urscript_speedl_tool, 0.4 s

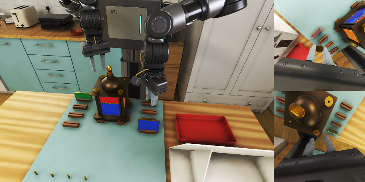R -173 380 643, -1 100 0, -87 -1 -50, 34. L 61 431 476, 0 100 1, -47 -1 88, 24. Base. Camera 610, 0 63 78, 100 -1 0

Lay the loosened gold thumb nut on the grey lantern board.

speedl(in_tool([0.028, -0.014, 0.041, 0.00, 0.00, -0.01]), a=5) # right
rq_move(176) # right
speedl(in_tool([0.055, -0.157, 0.149, 0.00, 0.00, 0.00]), a=5) # left
rq_move(219) # left
set_base([0.000, 0.000, 0.000])
